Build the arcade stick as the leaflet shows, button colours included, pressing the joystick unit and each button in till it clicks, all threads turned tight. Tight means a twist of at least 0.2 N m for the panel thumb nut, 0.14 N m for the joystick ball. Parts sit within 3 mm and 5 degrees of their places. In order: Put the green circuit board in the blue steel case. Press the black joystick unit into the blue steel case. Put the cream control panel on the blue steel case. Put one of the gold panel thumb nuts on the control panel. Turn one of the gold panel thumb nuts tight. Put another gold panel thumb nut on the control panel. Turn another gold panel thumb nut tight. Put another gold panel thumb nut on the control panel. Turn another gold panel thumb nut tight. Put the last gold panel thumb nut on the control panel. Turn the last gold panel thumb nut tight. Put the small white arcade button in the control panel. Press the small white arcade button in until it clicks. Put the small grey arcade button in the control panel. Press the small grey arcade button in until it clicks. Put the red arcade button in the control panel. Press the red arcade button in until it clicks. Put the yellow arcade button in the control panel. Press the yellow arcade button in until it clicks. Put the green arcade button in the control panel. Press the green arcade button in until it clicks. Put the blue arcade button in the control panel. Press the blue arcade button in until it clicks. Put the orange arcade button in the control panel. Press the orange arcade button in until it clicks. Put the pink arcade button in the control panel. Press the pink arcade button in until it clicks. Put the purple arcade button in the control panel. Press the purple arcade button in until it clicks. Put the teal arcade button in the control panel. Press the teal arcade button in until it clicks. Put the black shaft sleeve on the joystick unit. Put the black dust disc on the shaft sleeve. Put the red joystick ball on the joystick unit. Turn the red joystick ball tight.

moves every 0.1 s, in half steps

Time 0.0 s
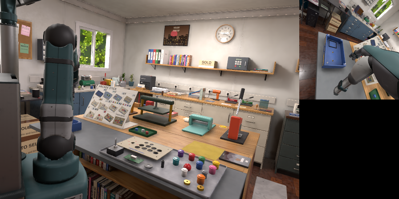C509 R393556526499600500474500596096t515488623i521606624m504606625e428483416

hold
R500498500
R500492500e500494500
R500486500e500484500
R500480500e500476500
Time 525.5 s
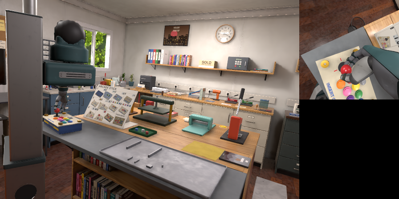C509 R351586580486580442519560578027t514521624i524563625m506564625e385468527

R503498497t500495500i500503500m500503500
R501496496t500491500i500511500m500512500
Rt501489500i500519500m500519500
R501496498t501493500i500519500m500516500
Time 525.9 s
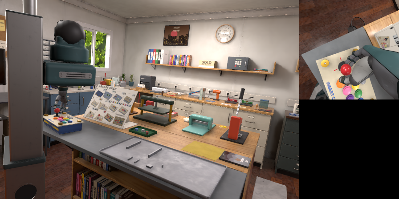C509 R351585579486580442519560578047t514513624i524574625m506575625e385467527

R502494501t501498500i500509500m500507500
R500486500
R500474500
R500458500t500501500
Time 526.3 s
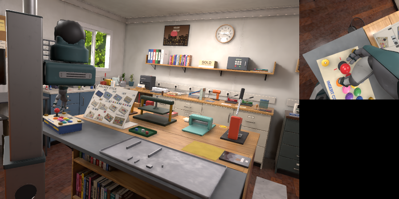C509 R351583579486580442519560578057t515511624i524583625m506583625e385464526

R502444499
R500432500
R500426500
R501430498
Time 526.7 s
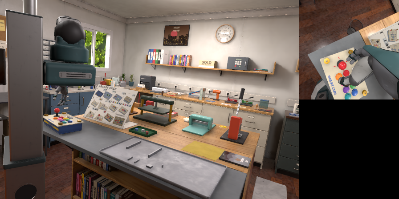C509 R351568579486580442519560578056t515511624i524583625m506582625e386453524

R501440498
R500456500
R500470500
R500486500
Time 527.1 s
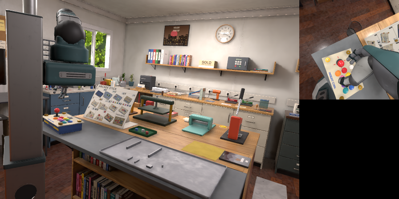C509 R351558579486580442519560578056t515511624i524583625m506582625e387446522

hold
hold
hold
hold
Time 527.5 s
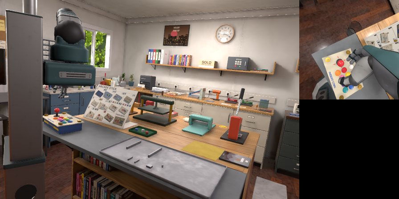C509 R351558579486580442519560578056t515511624i524583625m506582625e387446522

hold
hold
hold
hold
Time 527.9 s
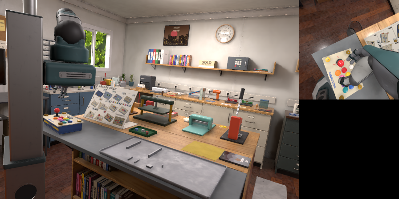C509 R351558579486580442519560578056t515511624i524583625m506582625e387446522

done
